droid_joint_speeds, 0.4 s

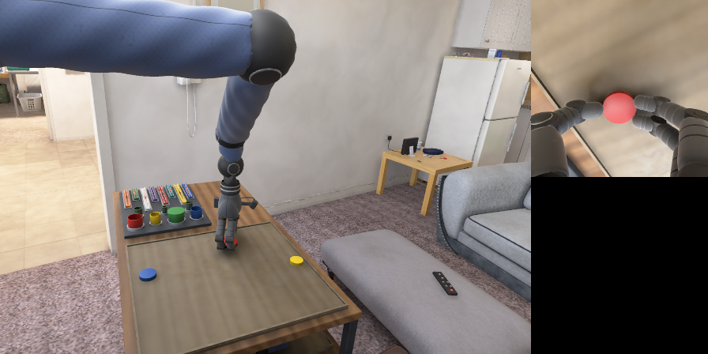R joints 92 43 -125 92 -56 0 -65, 766 -364 15, 0 0 -100, -92 -40 0, 44, tips 0 -36 159, 15 30 161, -15 31 160. Torso joints 798. Base. Camera -41 -923 616, 82 45 -35, 49 -87 5

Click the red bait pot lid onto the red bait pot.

[0.01, 0.01, 0.00, 0.01, -0.01, 0.00, 0.00, 0.82, 0.000, 0.006, -0.006, 0.000, -0.006, -0.001, 0.000, -0.006, -0.001, 0.000, 0.000, 0.000, 0.000]
